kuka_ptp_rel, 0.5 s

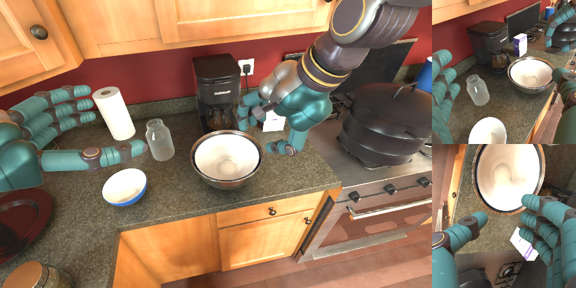R joints -53 30 -39 124 13 11 -18, 654 11 265, 43 18 -89, 82 34 46, 63, tips 0 -47 232, 37 44 235, 0 44 234, -37 44 235. L joints 42 24 -6 108 69 75 -61, 651 405 372, 63 -75 -23, -78 -62 -12, 191, tips 0 111 233, 37 -108 235, 0 -108 235, -37 -108 235. Torso joints 224. Camera 227 211 644, 73 -11 -67, -19 -98 -5

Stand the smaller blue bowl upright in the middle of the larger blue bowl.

R: PTP_REL {A1 13.83, A2 -7.80, A3 5.17, A4 -1.41, A5 -3.11, A6 0.79, A7 -8.85}
R: GRIP(79.5)
R: SET_thumb({thumb_x 0.0, thumb_y -4.4, thumb_z 0.1})
R: SET_index({index_x 0.0, index_y 5.3, index_z 0.1})
R: SET_middle({middle_x 0.0, middle_y 5.2, middle_z 0.1})
R: SET_ring({ring_x 0.0, ring_y 4.5, ring_z 0.1})
L: PTP_REL {A1 -3.26, A2 -3.10, A3 -2.07, A4 7.60, A5 5.87, A6 -17.94, A7 4.70}
L: GRIP(178.9)
L: SET_thumb({thumb_x 0.0, thumb_y -7.3, thumb_z -0.8})
L: SET_index({index_x 0.0, index_y 9.2, index_z 0.3})
L: SET_middle({middle_x 0.0, middle_y 9.2, middle_z 0.3})
L: SET_ring({ring_x 0.0, ring_y 9.2, ring_z 0.3})
